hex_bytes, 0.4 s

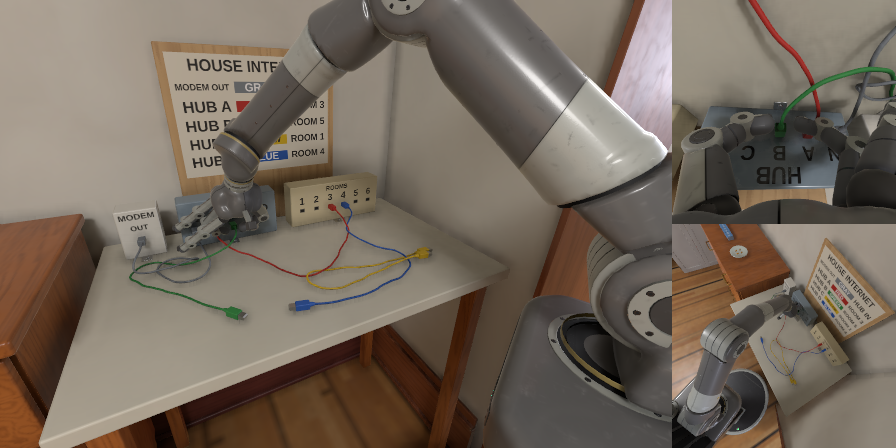R -260 356 723, -29 86 42, -86 -4 -52, 23, tips 0 -24 157, 30 126 156, 0 22 160, -30 125 156. Base. Camera 1223, 0 42 91, 100 -1 0

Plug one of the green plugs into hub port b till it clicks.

8007FF806800800800EAD80083E80C8007F48108007BE7FF800800800800800800
